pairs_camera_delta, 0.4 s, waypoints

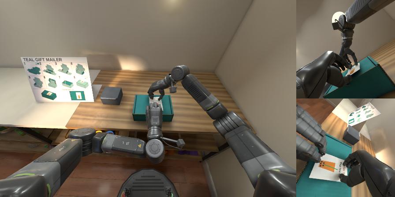R 49 -3 647, 0 67 74, -96 -21 18, 28, tips 15 26 124, 21 68 125, 4 70 125, -13 73 122, -28 75 109. L 47 66 562, 2 -14 99, -1 99 14, 21, tips 15 -28 124, 21 -64 125, 4 -64 125, -13 -65 122, -28 -67 109. Base. Head 0 45. Camera 1371, 0 -67 -74

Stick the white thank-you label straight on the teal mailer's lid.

R: position x=+0 y=+5 z=+4 rotation rx=-0.2 ry=-0.2 rz=+0.1 grip=+5 thumb thumb_x=+0 thumb_y=-3 thumb_z=+0 index index_x=+0 index_y=+3 index_z=+0 middle middle_x=+0 middle_y=+2 middle_z=+1 ring ring_x=+0 ring_y=+0 ring_z=+0 little little_x=+0 little_y=+0 little_z=+0 | L: position x=-2 y=+37 z=-11 rotation rx=-1.7 ry=-0.1 rz=+0.0 thumb thumb_x=+0 thumb_y=+0 thumb_z=+0 index index_x=+0 index_y=+0 index_z=+0 middle middle_x=+0 middle_y=+0 middle_z=+0 ring ring_x=+0 ring_y=+0 ring_z=+0 little little_x=+0 little_y=+0 little_z=+0 | base forward=+0 left=+0 turn_left=+0.0 | head pan=-0.1 tilt=+0.0
